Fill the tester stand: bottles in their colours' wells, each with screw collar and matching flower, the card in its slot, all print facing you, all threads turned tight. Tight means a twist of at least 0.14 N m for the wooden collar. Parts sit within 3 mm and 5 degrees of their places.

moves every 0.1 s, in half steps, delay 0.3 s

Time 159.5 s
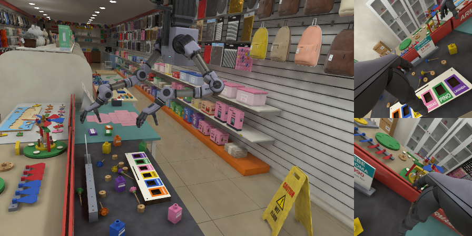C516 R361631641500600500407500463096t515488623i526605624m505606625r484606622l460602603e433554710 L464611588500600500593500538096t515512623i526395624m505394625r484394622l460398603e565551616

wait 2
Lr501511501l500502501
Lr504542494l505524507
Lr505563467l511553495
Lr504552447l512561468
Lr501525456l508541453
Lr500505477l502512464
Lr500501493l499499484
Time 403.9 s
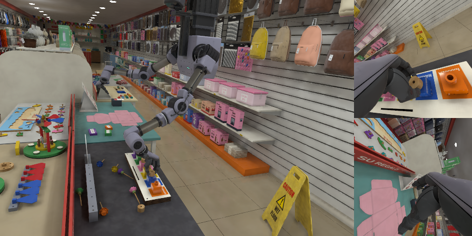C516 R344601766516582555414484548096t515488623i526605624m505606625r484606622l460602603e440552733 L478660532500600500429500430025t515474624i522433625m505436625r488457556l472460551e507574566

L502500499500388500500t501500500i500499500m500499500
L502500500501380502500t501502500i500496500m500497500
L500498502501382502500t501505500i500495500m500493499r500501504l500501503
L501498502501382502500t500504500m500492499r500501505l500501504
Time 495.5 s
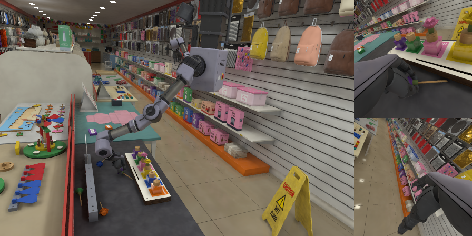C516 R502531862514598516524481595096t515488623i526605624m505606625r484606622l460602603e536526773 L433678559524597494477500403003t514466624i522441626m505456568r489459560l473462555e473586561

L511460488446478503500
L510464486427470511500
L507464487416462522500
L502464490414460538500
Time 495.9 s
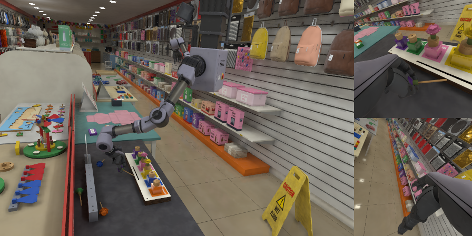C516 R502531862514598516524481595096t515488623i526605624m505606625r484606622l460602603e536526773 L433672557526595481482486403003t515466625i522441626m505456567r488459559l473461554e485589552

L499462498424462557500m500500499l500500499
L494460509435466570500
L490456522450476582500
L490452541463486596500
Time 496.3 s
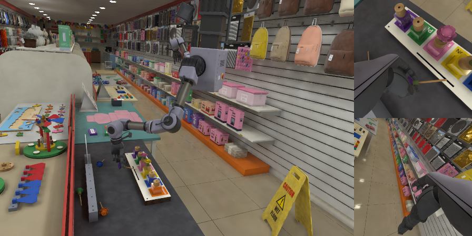C516 R502531862514598516524481595096t515488623i526605624m505606625r484606622l460602603e536526773 L435663552523574437513434426003t515466625i522441626m505456567r488459559l473461554e502596553

L496452557479500598500
L502452573497514594500
L510450585509524587500
L521456590519534573500
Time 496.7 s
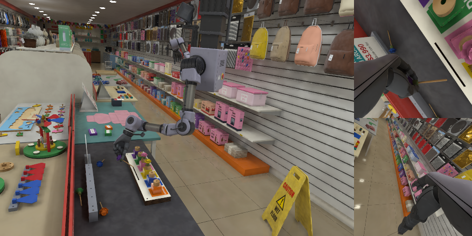C516 R502531862514598516524481595096t515488623i526605624m505606625r484606622l460602603e536526773 L432653556499553416568438460003t515466625i522441626m505456567r488459559l473461553e523604566

L526460593524540560500
L535462591526544544500
L541464591527548534500
L538476571522540520500
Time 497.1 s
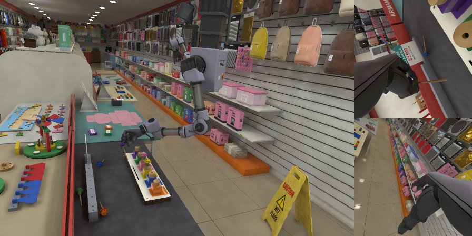C516 R502531862514598516524481595096t515488623i526605624m505606625r484606622l460602603e536526773 L433641573456544422585491448003t515466625i522441626m505456567r488459559l473461553e547601570

L526486546514528510500
L510492525507516504500
hold
hold
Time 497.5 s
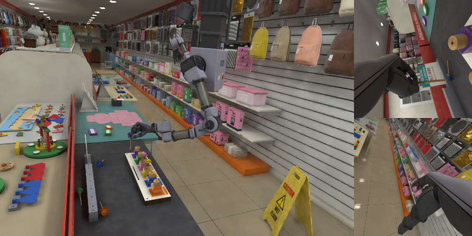C516 R502531862514598516524481595096t515488623i526605624m505606625r484606622l460602603e536526773 L440633592425541447564522426003t515466625i522441626m505456567r488459559l473461553e557594561

L500502500
L500502500
B500492500
B500477500
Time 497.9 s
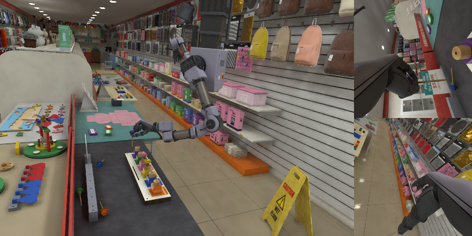C516 R502531862514598516524481595096t515488623i526605624m505606625r484606622l460602603e536526773 L441632596421541454558526423003t515466625i522441626m505456567r488459559l473461553e558593558

B500464500
B500462500
B500470500
hold
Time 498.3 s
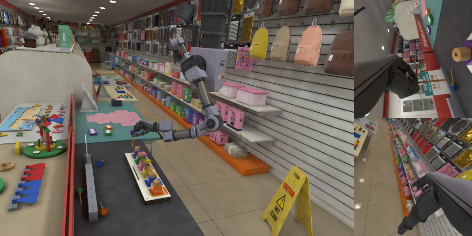C516 R503532865514598515524482595096t515488623i526605624m505606625r484606622l460602603e537526777 L442632599421541454558526423003t515466625i522441626m505456567r488459559l473461553e559593562

hold
hold
hold
hold
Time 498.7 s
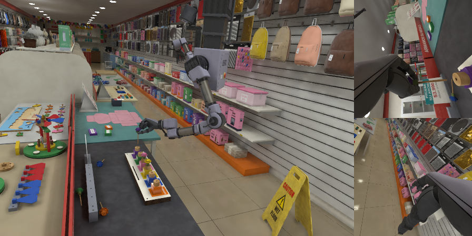C516 R509530878514598516524481595096t515488623i526605624m505606625r484606622l460602603e542526789 L448633612421541454558526423003t515466625i522441626m505456567r488459559l473461553e564593574

hold
hold
L500506500
L500512502
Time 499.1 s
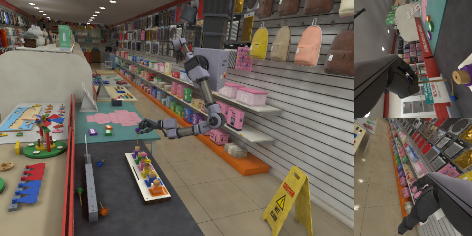C516 R508531877514598516524481595096t515488623i526605624m505606625r484606622l460602603e542526788 L447632611421541454558526423003t515466625i522441626m505456567r488459559l473461553e564593573

L500514502
L501514502
L502512500
L500506500
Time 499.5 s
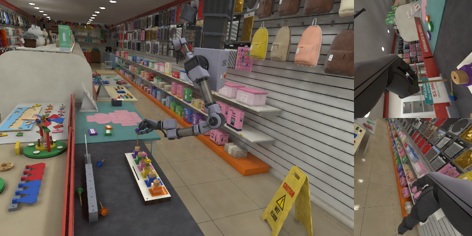C516 R508531877514598516524481595096t515488623i526605624m505606625r484606622l460602603e542526788 L447634610421541454558526423003t515466625i522441626m505456567r488459559l473461553e564593573

hold
hold
hold
L500508500501500502500
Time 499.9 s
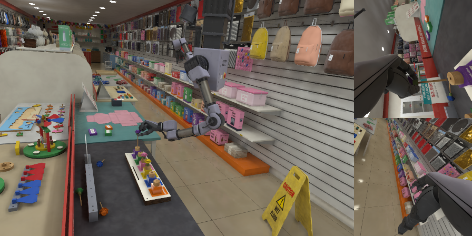C516 R508531877514598516524481595096t515488623i526605624m505606625r484606622l460602603e542526788 L448636611421541454558526423003t515466625i522441626m505456567r488459559l473461553e563593573

L502516500503500505500
L500518500
L500514500t503494498
L500508500
hold
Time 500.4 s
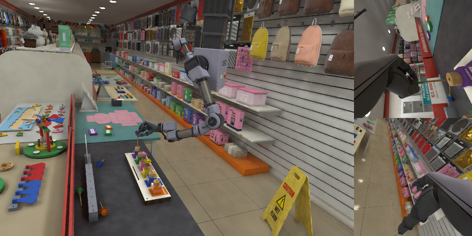C516 R508531877514598516524481595096t515488623i526605624m505606625r484606622l460602603e542526788 L448638611421540455558528423003t515466625i522441626m505456567r488459559l473461553e562594573

hold
hold
L500514500
L500530500
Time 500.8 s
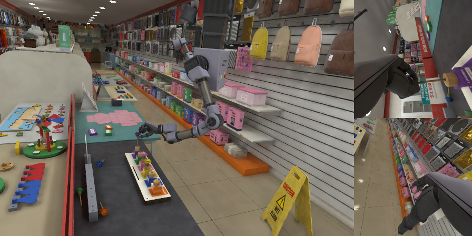C516 R508531877514598516524481595096t515488623i526605624m505606625r484606622l460602603e542526788 L448640611420540455558528423003t516466624i522441626m505456567r488459559l473461553e562594573

L500546500
L500556500
L500554500
L500546500
